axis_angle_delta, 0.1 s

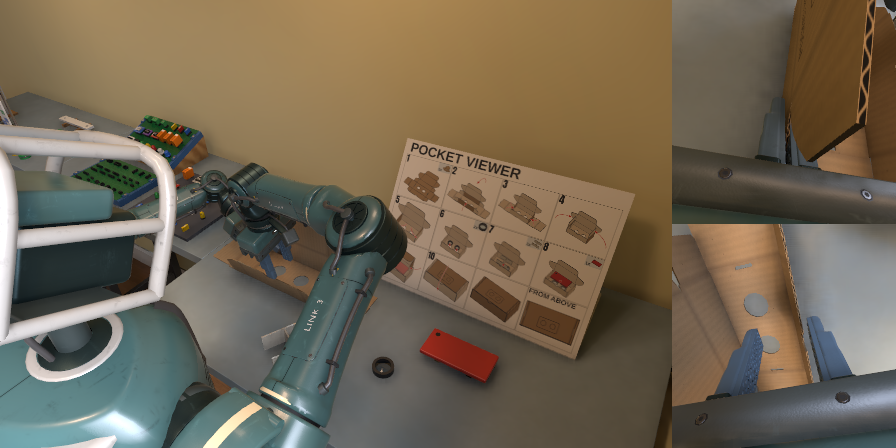R 438 102 90, 17 1 -99, -99 -3 -17, 42. L 534 205 27, 1 -87 -49, -100 -2 1, 2. Base. Camera -78 -476 744, 62 51 -60, 59 -80 -7

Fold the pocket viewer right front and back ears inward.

right position: 0.4 -2.0 -0.2; rotation: 0.99 0.17 0.00 5.5; gripper: 8.2
left position: 0.0 0.0 -0.1; rotation: 0.92 0.09 -0.38 0.3; gripper: 0.3
base: 0.0 0.0 0.0
